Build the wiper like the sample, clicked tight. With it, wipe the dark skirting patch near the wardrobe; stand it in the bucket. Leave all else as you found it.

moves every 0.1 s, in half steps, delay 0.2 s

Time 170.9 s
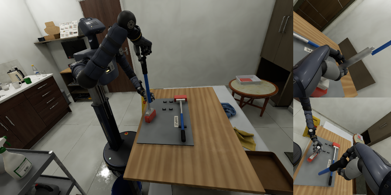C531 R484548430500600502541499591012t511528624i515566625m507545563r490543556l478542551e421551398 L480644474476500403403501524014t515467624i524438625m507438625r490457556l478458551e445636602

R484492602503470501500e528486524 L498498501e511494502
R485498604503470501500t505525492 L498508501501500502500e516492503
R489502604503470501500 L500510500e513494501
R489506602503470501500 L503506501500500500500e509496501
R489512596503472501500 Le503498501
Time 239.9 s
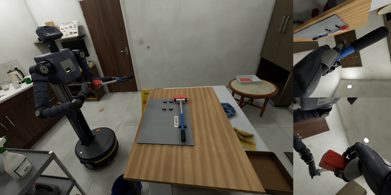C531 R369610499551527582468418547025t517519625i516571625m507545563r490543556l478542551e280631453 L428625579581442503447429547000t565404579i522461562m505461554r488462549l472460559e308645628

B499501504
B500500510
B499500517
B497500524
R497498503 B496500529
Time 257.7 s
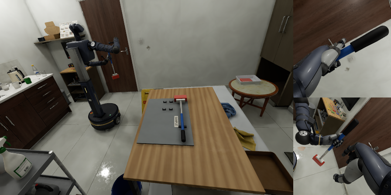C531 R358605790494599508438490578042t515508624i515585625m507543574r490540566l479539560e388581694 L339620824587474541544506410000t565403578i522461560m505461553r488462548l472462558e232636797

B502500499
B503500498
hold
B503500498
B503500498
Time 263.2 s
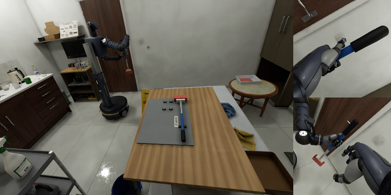C531 R409605818497599510469490595042t515508624i515585625m507543574r490540566l479539560e405582718 L403620857596474507509505401000t565403578i522461560m505461553r488462548l472462558e297636871

B539499475
B529499483
R495498498 L495496498 B518499489
B508500495
B508500495
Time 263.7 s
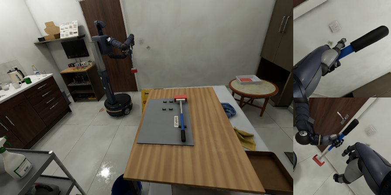C531 R425605823497599510479490597042t515508624i515585625m507543574r490540566l479539560e410581723 L424620862596474498499505400000t565403578i522461560m505461553r488462548l472462558e316636885

B517499486
B531499477
R510504505 B543499474
B552499470
L507504506 B559498462
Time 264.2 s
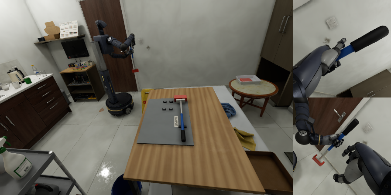C531 R429604822499599511483489598042t515508624i515585625m507543574r490540566l479539560e411581724 L429619861596473493495506400000t565403578i522461560m505461553r488462548l472462558e324636890

B563497458
B565497457
R499500496 L500498496 B563498459
B560498461
B554498464
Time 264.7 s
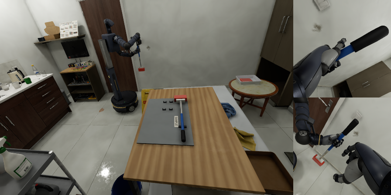C531 R457605826500599510499490599042t515508624i515585625m507543574r490540566l479539560e423582732 L463620865594474478479506402000t565403578i522461560m505461553r488462548l472462558e367636910

B546498470
B535499478
B523499486
R493498498 L493496498 B511500494
B507500496
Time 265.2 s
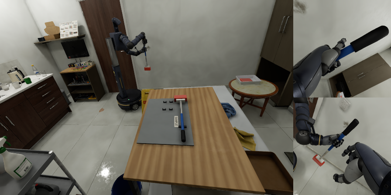C531 R477605825501599510511490599042t515508624i515585625m507543574r490540566l479539560e431582736 L488620863591474468468505405000t565403578i522461560m505461553r488462548l472462558e393636919

R494496500 B514500489
B527499480
B540499474
B550499471
R510504503 B557498465
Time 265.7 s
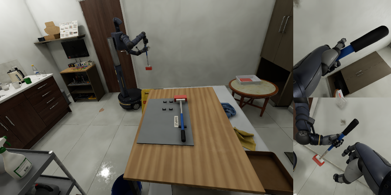C531 R481604823502599510515489598042t515508624i515585625m507543574r490540566l479539560e434581737 L494619861589473463463506407000t565403578i522461560m505461553r488462548l472462558e407636922

B562498460
B565498458
B565498458
B561497458
B556498463
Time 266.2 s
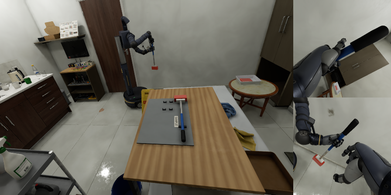C531 R507605820503599510529490595042t515508624i515585625m507543574r490540566l479539560e447582740 L525620855583473451451506413000t565403578i522461560m505461553r488462548l472462558e447636927

B548498470
B539499476
B527499482
B515500492
R494498502 B507500496
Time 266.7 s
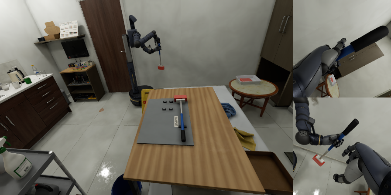C531 R527605813504599509541490591042t515508624i515585625m507543574r490540566l479539560e455582741 L549620845576474441440505420000t565403578i522461560m505461553r488462548l472462558e476636927

B511500491
B523499481
B536499474
R514504497 B547499471
B555498466
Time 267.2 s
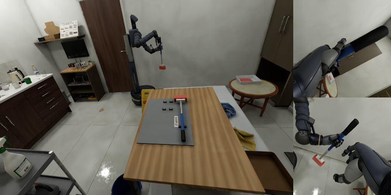C531 R530604809505599509545489589042t515508624i515585625m507543574r490540566l479539560e458581741 L553619841573473437436506423000t565403578i522461560m505461553r488462548l472462558e489636926

B561498460
L497498499 B564497458
B565497457
R499502498 B562497458
B558498463
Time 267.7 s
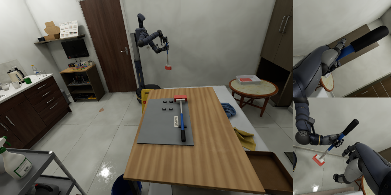C531 R552605797506599508557490581042t515508624i515585625m507543574r490540566l479539560e470582741 L580620825564474428426506433000t565403578i522461560m505461553r488462548l472462558e528636918

B550498467
B541499473
R492496503 B529499481
R492496503 L492496503 B517500490
hold
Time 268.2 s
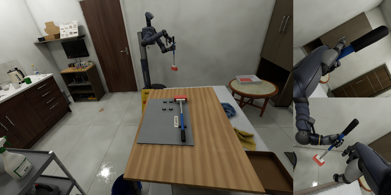C531 R569605784507599508567490573042t515508624i515585625m507543574r490540566l479539560e479582739 L600621808554474420418505443000t565403578i522461560m505461553r488462548l472462558e558636909

hold
L495496504
hold
hold
hold
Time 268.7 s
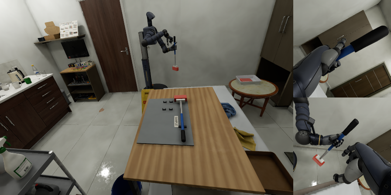C531 R570605784507599508568490573042t515508624i515585625m507543574r490540566l479539560e480581739 L601620808553473420418506444000t565403578i522461560m505461553r488462548l472462558e559636909

hold
hold
hold
B502500500
B505500500
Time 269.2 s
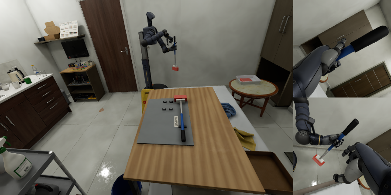C531 R570605783507599508568490573042t515508624i515585625m507543574r490540566l479539560e480582739 L601620807553474419417506444000t565403578i522461560m505461553r488462548l472462558e559636908

B510500500
B514500500
B519500501
B524500501
B528500501
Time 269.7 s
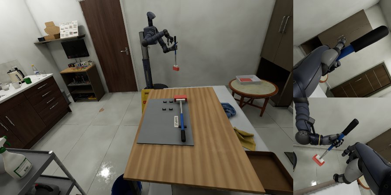C531 R574605782507599508568490572042t515508624i515585625m507543574r490540566l479539560e485582738 L606620806553474419417506444000t565403578i522461560m505461553r488462548l472462558e565636907

B532500500
B536500500
B540500499
B543500499
B547500498
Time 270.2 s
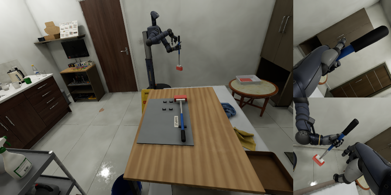C531 R590605779507599508568490572042t515508624i515585625m507543574r490540566l479539560e502582735 L622620802552474419417506444000t565403578i522461560m505461553r488462548l472462558e583636904

B551500498
B555500497
B557500497
B560500497
B563500497
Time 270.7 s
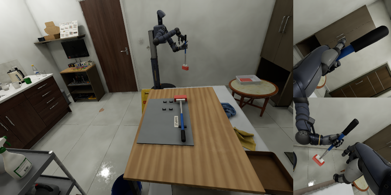C531 R616605773507599507569490572042t515508624i515585625m507543574r490540566l479539560e528582730 L648620797552474419417506445000t565403578i522461560m505461553r488462548l472462558e610636898

B566500497
B568500496
B570500496
B571500496
B573500497
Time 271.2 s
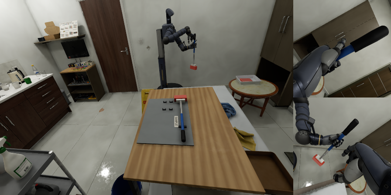C531 R650605766507599507570490571042t515508624i515585625m507543574r490540566l479539560e562582724 L682620789551474418416506446000t565403578i522461560m505461553r488462548l472462558e646636891

B574500496
B575500496
B576500496
B577500496
B577500496
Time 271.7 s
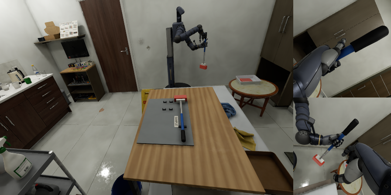C531 R687605757507599507571490570042t515508624i515585625m507543574r490540566l479539560e599582716 L720620780550474417415506447000t565403578i522461560m505461553r488462548l472462558e685636882

B576500496
B576500496
B575499496
B575499496
B573500498
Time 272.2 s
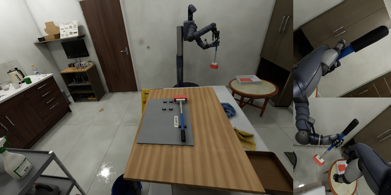C531 R726605748507599507572490569042t515508624i515585625m507543574r490540566l479539560e637581707 L759620770549474417415506448000t565403578i522461560m505461553r488462548l472462558e726636872

B572500499
B570500497
B569500496
B566500497
B564500496
